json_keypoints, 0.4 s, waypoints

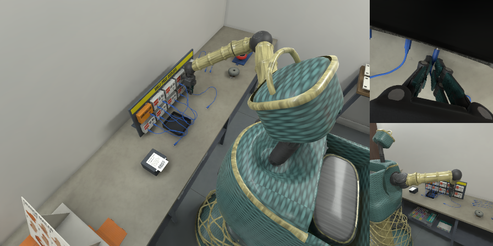R 703 -603 857, 4 -2 -100, -4 -100 1, 11. Base. Camera 147 337 1912, 33 -49 -81, -86 -51 -4
{"arm": {"points": [697.8, -601.1, 977.3, 703.7, -587.7, 857.2, 702.5, -618.3, 857.6]}, "base": [0.0, 0.0, 0.000]}

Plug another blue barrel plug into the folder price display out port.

{"arm": {"points": [712.6, -601.1, 977.6, 718.5, -593.0, 857.6, 717.7, -613.0, 857.9]}, "base": [-0.1, 0.0, -0.001]}
